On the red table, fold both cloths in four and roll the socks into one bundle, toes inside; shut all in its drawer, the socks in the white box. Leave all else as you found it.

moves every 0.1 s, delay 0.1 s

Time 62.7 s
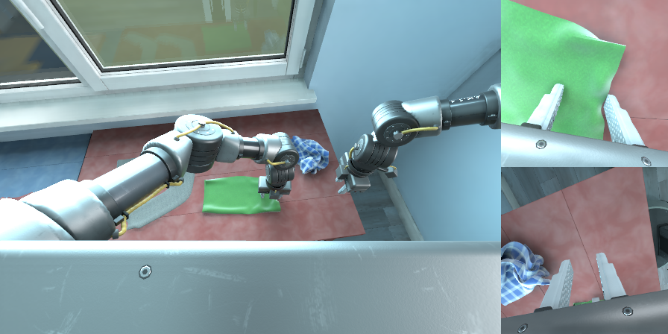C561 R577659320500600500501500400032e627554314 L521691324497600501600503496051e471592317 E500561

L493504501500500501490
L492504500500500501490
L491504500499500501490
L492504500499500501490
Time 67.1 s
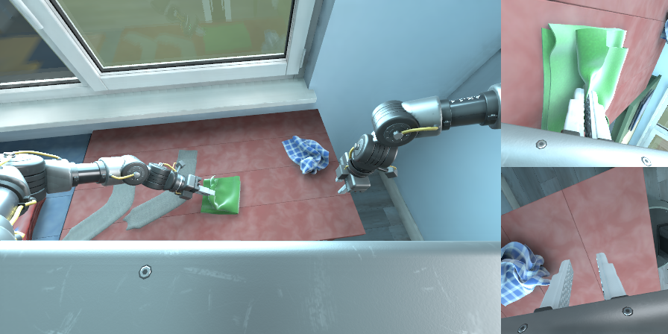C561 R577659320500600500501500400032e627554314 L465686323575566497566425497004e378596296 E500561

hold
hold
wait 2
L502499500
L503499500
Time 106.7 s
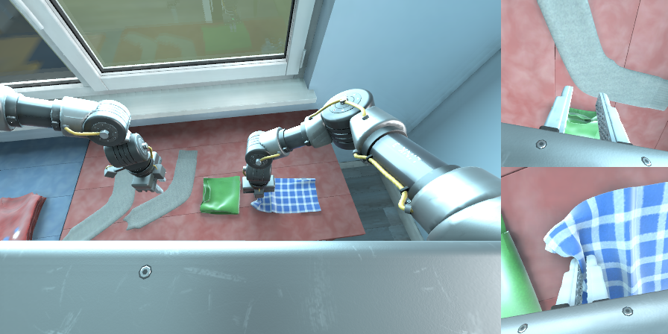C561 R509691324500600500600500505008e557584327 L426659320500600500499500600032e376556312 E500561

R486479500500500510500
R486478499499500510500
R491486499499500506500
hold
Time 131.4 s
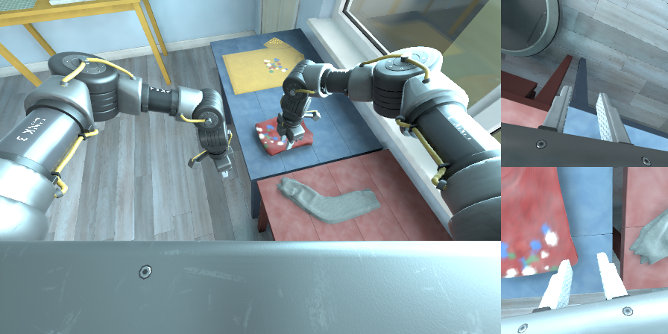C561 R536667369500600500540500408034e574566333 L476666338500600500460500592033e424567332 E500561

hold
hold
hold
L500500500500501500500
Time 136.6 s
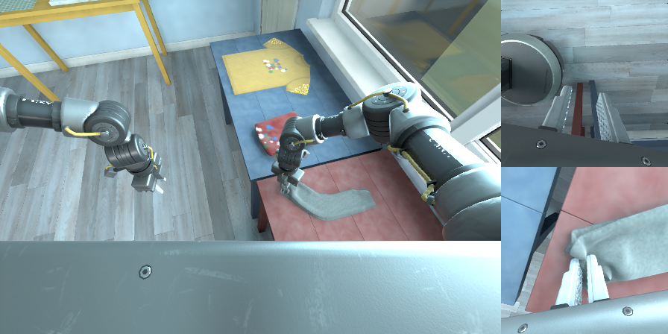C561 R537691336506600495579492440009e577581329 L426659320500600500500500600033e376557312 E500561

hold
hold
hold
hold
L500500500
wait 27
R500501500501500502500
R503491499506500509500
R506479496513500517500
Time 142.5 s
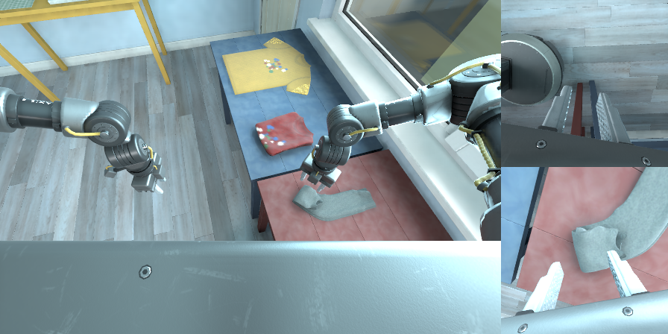C561 R556669327500600499579500439058e607563325 L427659320500600500500500600033e376557312 E500561

hold
hold
hold
R498500502
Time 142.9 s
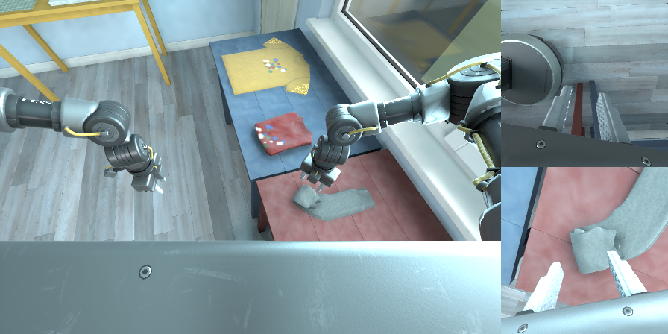C561 R556669327500600500579500439058e606563325 L426659320500600500500500600033e376557312 E500561

hold
hold
hold
hold
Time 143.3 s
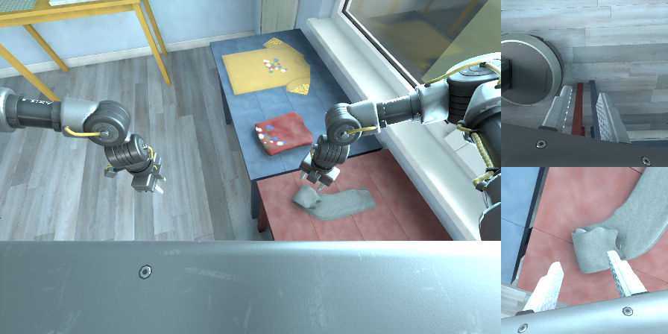C561 R555669328500600500579500439058e605563326 L426659320500600500500500600033e375557312 E500561

hold
R496519496499499498500
R494538492497499495500
R492546489496499494500
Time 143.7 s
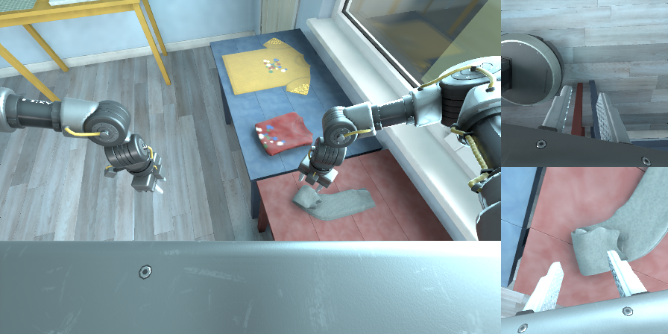C561 R554677326503600498580496440058e600569327 L426659320500600500500500600033e375557312 E500561

R493541491497499495500
R495532494498499497500
R498522497
R500511499
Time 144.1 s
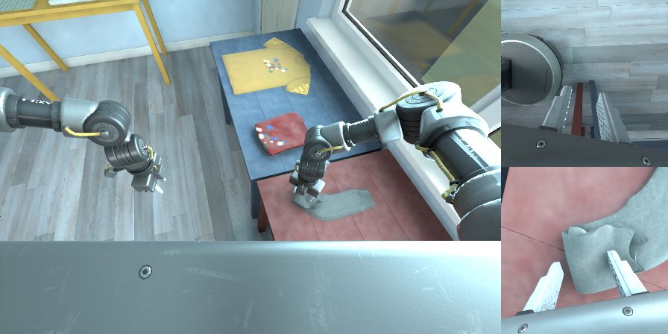C561 R552690323508599494580490441058e592580326 L426659320500600500500500600033e376557312 E500561

R501504499500500500460
R501503499500500500460
R501503500500500500460
R500503500501500501460
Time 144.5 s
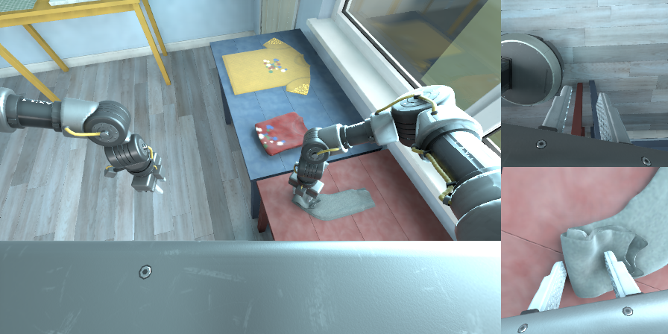C561 R553691324509599494580489441037e592580326 L426659320500600500500500600033e376557312 E500561

R499503501501500501490
R499504501501500501490
R500505501500500501490
R501504499500500501490
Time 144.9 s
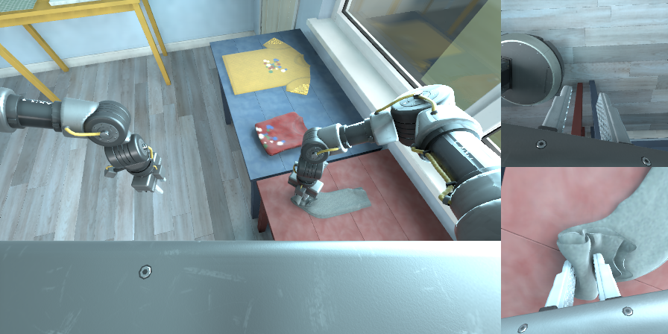C561 R553690324509599494580489441013e592580326 L426659320500600500500500600033e376557312 E500561

R500504500500500501494
R500504500500500501494
R499505501500500501495
R499505501501500501495
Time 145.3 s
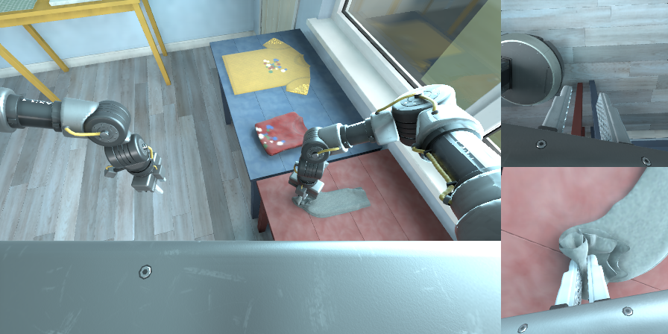C561 R552690324509599494580489441009e592580326 L426659320500600500500500600033e376557312 E500561

R500503500502500502500e503498500
R502496499507500509500e528494493
R503488498512500517500
R506483496515501522500
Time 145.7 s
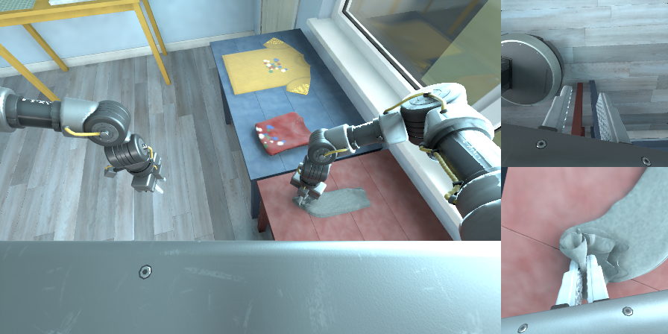C561 R553688323498600502581503441008e603578323 L427659320500600500500500600033e376557311 E500561

R508481494516501523500
R509483492516501523500e577509440
R511486492517501522500e570514430
R514489492517501522500
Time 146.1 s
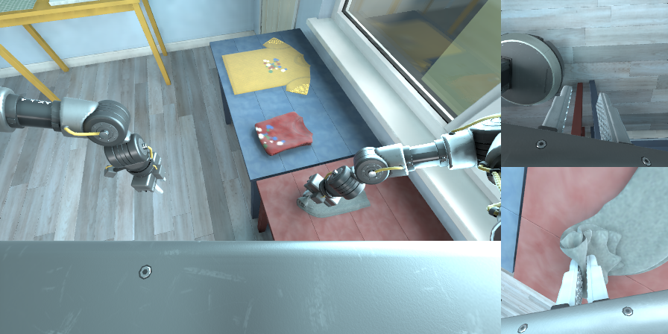C561 R556682320468592523574539445008e631581302 L426659320500600500500500600033e375557312 E500561

R516491491518501523500
R519495490518501523500
R522499488517502521525
R524507486513501515500
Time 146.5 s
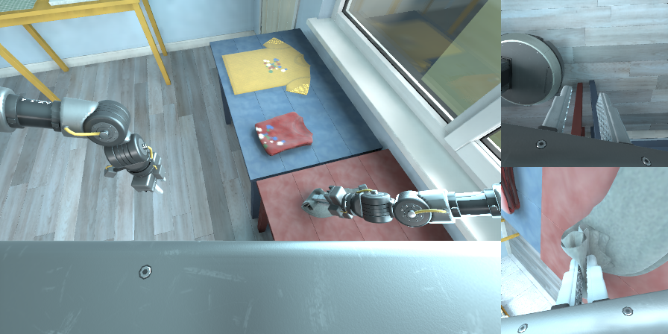C561 R565681315442568544554573458008e645585278 L426659320500600500500500600033e375557312 E500561

R525512485509501509500
R523503485
R520489485501500501500
R515478489495500494500
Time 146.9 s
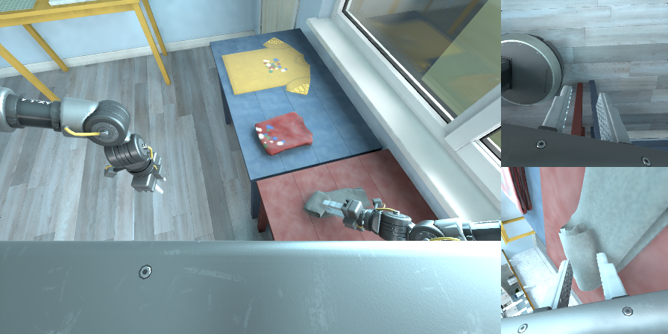C561 R573681309439563548550578462033e649585269 L426659320500600500500500600033e375557312 E500561

R509475493489500487503
R500475499484500480500e506466517
R493479505480500476512
R487484513479499474500
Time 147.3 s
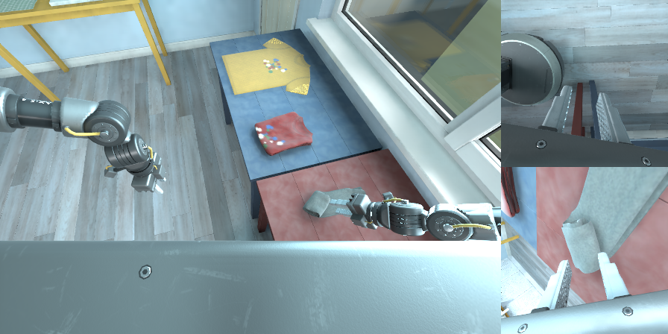C561 R574672308457584533566554448048e652572275 L426659320500600500500500600033e375557312 E500561

R485491519480499473514
R485495525480499472500
R485495528480500472500
R489495521486500478500
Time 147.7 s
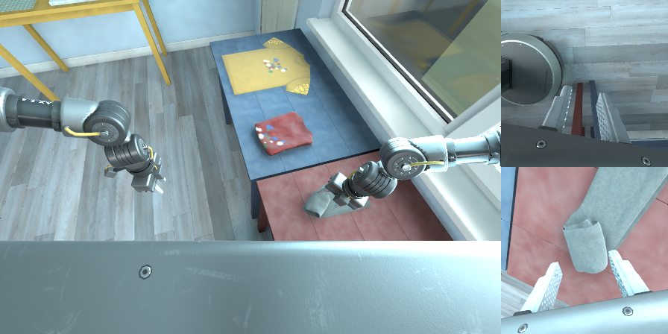C561 R567670316490599506579511440062e626566312 L426659320500600500500500600033e375557312 E500561

R495496509
hold
hold
hold
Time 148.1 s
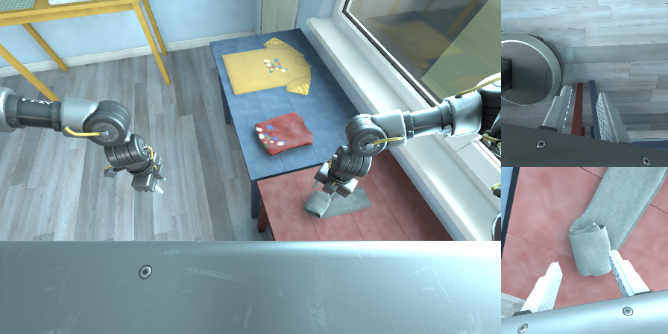C561 R566669319500600501580501439062e617564319 L426659320500600500500500600033e375557312 E500561

hold
R494519498498492496500e481511509
R491537494496483493500e465524514
R490545492495480492500e461535511
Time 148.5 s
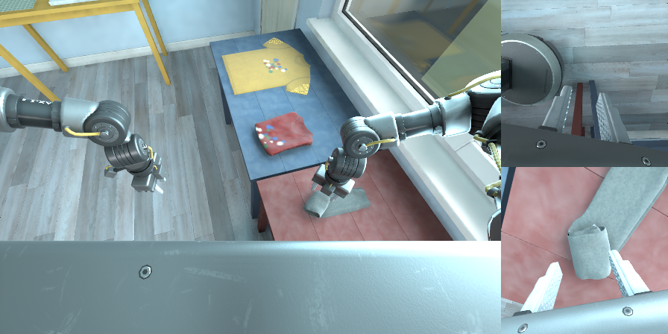C561 R565676318505600498586495449062e610569322 L426659320500600500500500600033e376557312 E500561

R492542493496482493500e469538503
R494534495498488496500e480531498
R498522498
R500511500
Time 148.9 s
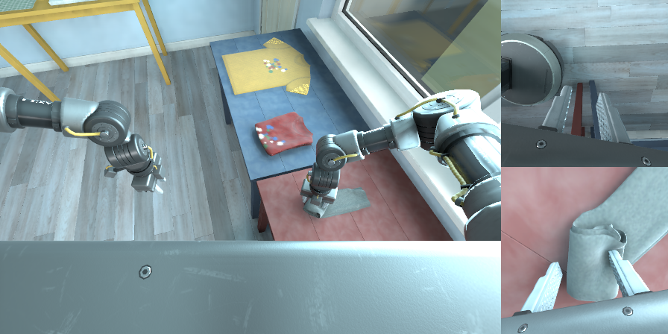C561 R562690316512599495593487465062e601581322 L426659320500600500500500600033e376557312 E500561

R500505499500500500460
R500505499500500501460
R501505500500500501460
R499505501501501502490
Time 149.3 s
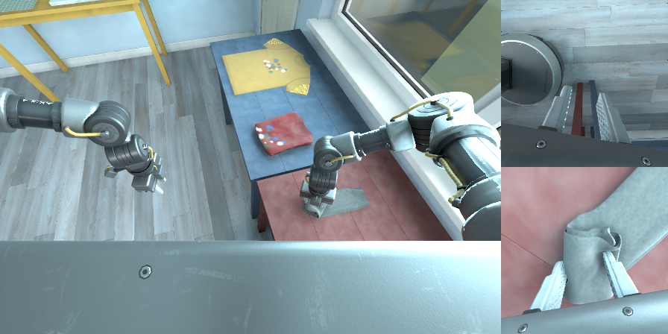C561 R563690316514599495593485466028e600582323 L426659320500600500500500600033e376557312 E500561

R498505501501501502490
R498506500500501502490
R499506500500500502490
R500506499500500502490
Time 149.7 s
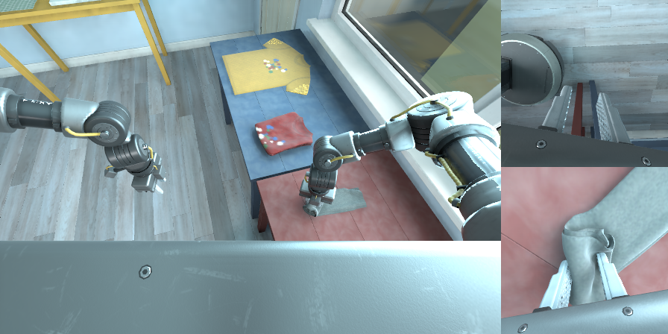C561 R563690316514599495593485465021e600581323 L426659320500600500500500600033e376557312 E500561

R499506500501500502490
R500506500500501502490
R500507500500501502490
R499507500500500502492
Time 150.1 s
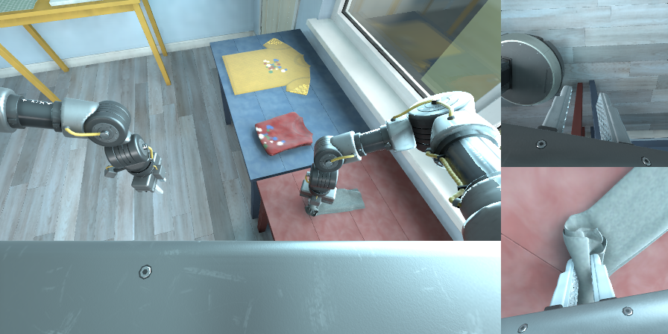C561 R563690316513599495593486465019e600581323 L426659320500600500500500600033e376557312 E500561

R499505500501500503491
R501498501503498512492
R503490501506495521492
R507484501507493525493
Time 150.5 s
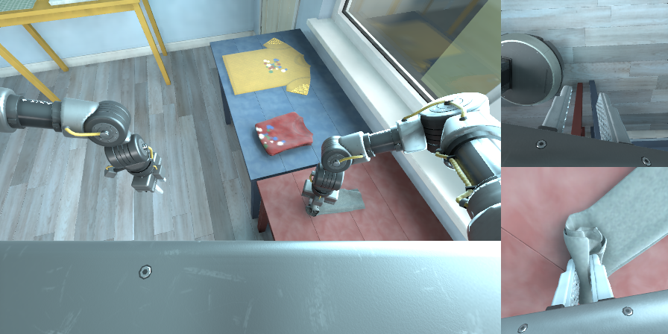C561 R564688315500600499595500469014e613579317 L427659320500600500500500600033e376557312 E500561

R509481502507492526500
R510483502505489525500
R510487503504486524500
R511490504503484523494
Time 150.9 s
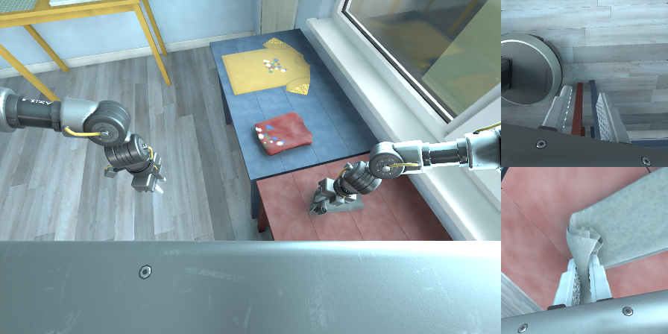C561 R567681317462593502592537488013e635574301 L426659320500600500500500600033e375557312 E500561

R513491504502484522494
R516493503501483522494
R517495503501483523500
R519498503499485523500
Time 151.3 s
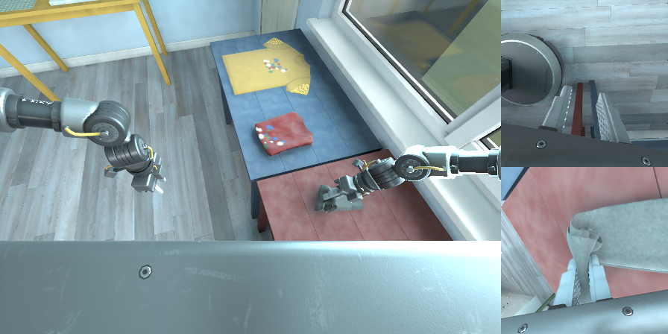C561 R574679318436577491576564509012e641573293 L426659320500600500500500600033e375557312 E500561

R521502504498486521523
R524511505498488515500
R526515505499491509500
R525505505499495504500
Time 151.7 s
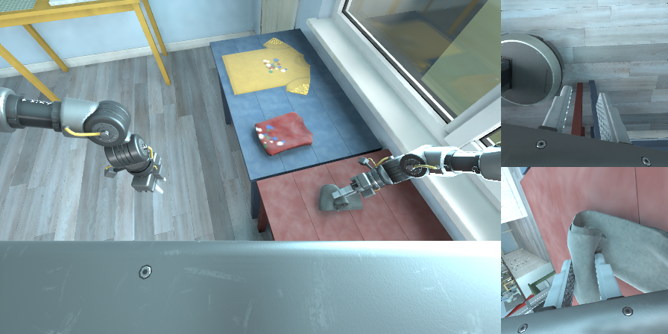C561 R583683319426563479561577517035e636580297 L426659320500600500500500600033e375557312 E500561

R524489505500498499500
R518478505503500491500
R511474503505500483503e522467488
R501475501507500475500e520465489
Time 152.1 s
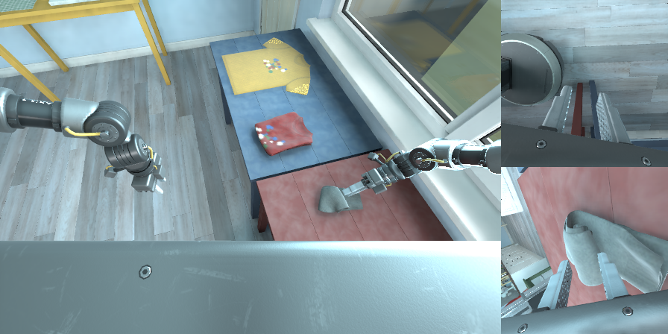C561 R591676322433572481569570520038e640571295 L426659320500600500500500600033e375557312 E500561

R492478500508500470513
R482484502509500467500
R475491505509500466515
R470496507509499467500
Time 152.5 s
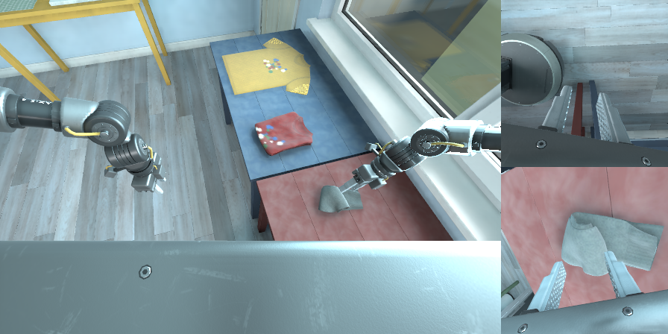C561 R583669323477597493593524527066e640561300 L426659320500600500500500600033e375557312 E500561

R470498508509499469500
R480499505506500480500
R492499502503500492500
hold
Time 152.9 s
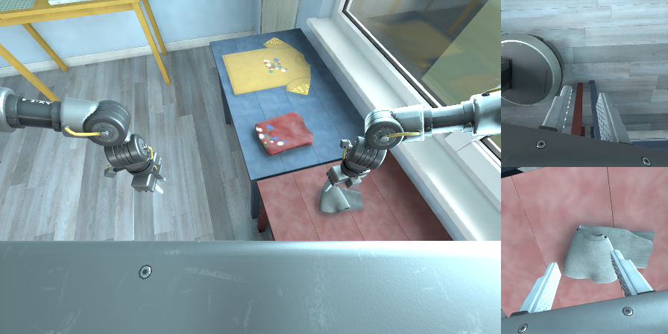C561 R577668324501600500596499528066e625561314 L427659320500600500500500600033e377557311 E500561

hold
hold
hold
R498519497500511496500e487513507
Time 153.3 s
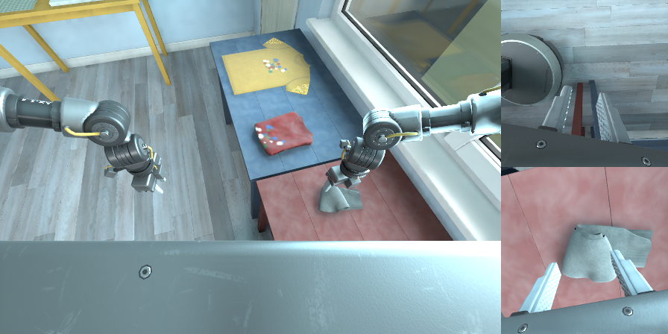C561 R577668324501600500596499528066e624561315 L426659320500600500500500600033e375557312 E500561

R499537492500523492500e477527511
R500545489500527491500e472536510
R501542491501525492500
R501534494501516495500
